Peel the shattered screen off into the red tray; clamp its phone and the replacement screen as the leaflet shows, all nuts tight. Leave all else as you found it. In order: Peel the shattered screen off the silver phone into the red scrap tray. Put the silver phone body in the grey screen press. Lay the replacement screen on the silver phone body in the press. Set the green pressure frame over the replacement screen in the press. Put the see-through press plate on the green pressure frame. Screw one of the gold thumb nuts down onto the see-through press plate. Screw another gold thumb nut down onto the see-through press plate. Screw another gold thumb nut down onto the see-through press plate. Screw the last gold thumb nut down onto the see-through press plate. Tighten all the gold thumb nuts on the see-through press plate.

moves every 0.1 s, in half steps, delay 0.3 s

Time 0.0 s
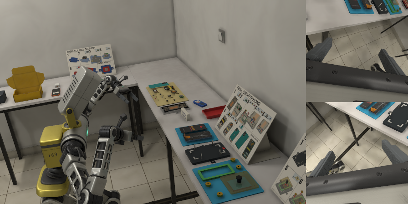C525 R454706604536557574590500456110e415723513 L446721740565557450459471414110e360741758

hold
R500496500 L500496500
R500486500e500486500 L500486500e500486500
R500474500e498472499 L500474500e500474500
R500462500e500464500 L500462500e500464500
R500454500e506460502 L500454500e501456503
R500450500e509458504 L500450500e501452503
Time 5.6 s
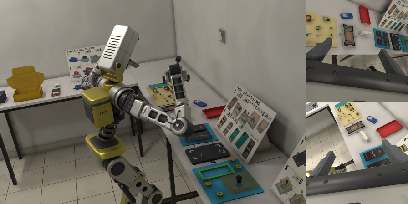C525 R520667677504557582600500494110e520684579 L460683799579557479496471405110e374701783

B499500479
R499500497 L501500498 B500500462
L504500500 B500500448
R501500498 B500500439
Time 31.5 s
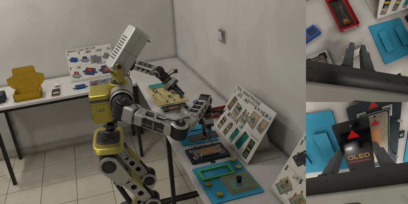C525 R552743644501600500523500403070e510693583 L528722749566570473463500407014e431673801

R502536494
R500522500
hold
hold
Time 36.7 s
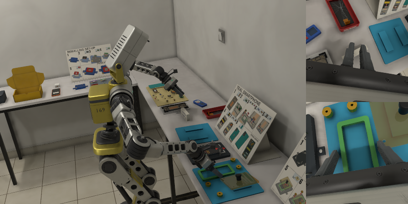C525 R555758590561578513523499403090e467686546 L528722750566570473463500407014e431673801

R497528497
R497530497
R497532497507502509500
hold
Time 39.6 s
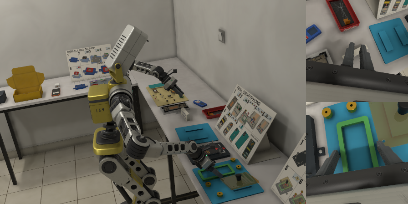C525 R556758590561578513522499403088e468687546 L527722750566570473463500407014e431673801

hold
R491554496511498515500
R494536498509498510500
R496518499507500505500
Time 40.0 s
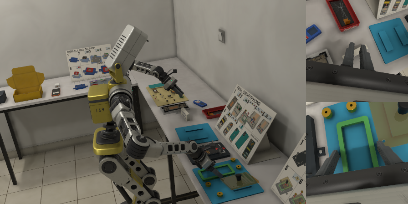C525 R556758590561578513522499403089e468687546 L527722750566570473463500407014e431673801

R500502500506500502500
R501492498
R500486500
R499482502
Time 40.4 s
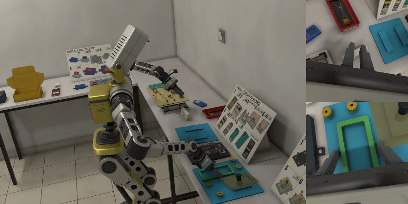C525 R556758590562578512523497403090e467686546 L528722750566570473463500407014e431673801

R499482502
R502470501
R499462502
R499464502
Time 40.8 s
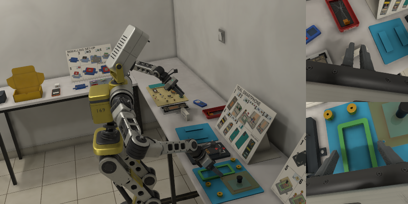C525 R556755590561578514523500403091e466684545 L528722749566570473463500407014e431673801

R500474500
R500486500
R502494501
hold
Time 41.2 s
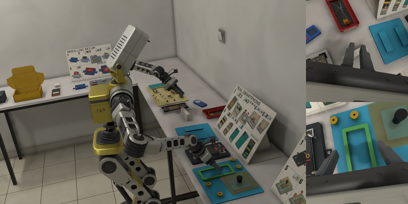C525 R556747590561578514523500403091e465682545 L528722749566570473463500407014e431673801

hold
R500502500
hold
hold
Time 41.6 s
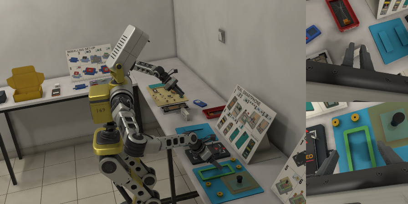C525 R556746590560578514523500403091e465682545 L528722749566570473463500407014e431673801

hold
R496486509500500500460
R493474523500500500460
R490488535500500500460
R490514541499500502471
R492528529
R497528512
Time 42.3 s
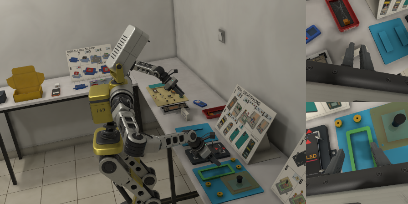C525 R555742594561578514523500403038e465682545 L528722749566570473463500407014e431673801

R499518502
R500508500
hold
R500502500
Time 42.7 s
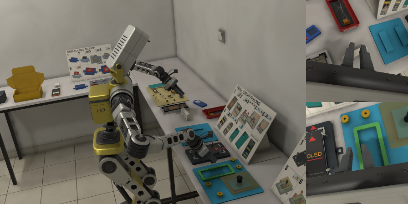C525 R553748599560579514523500403022e468685546 L528722749566570473463500407014e431673801

hold
hold
R500518500
R500536500
R499540502e509508504
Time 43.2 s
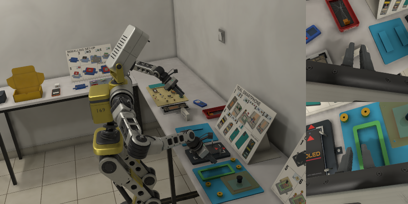C525 R554748599560579514523500403022e468685546 L528722749566570473463500407014e431673801

R500534500
R500524500
R498520499
hold
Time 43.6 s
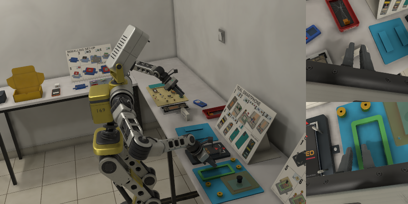C525 R554756599560579514523500403022e469687547 L528722749566570473463500407014e431673801

hold
hold
R500500500500500500478
hold
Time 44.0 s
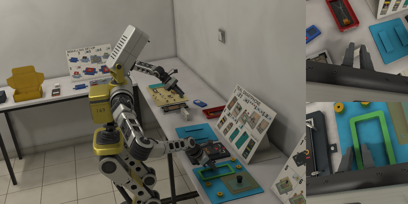C525 R553758599560579514523500403022e470688547 L528722749566570473463500407014e431673801

hold
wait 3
R500476500
R499450502
R498428514
